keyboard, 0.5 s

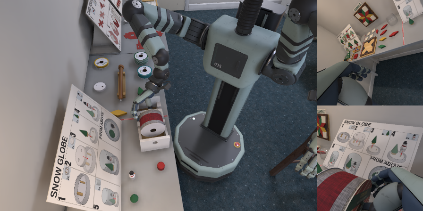R -64 724 530, 8 74 -67, -96 -13 -25, 32, tips 13 18 104, 18 63 105, 4 62 105, -10 58 102. L 403 549 267, 0 100 0, 63 0 78, 81, tips 13 10 103, 18 -89 104, 3 -89 105, -11 -90 102. Base. Camera 839, 0 77 63, 100 0 0

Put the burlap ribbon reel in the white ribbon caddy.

R> d3 f2 s5 k3 e1 j4 x15
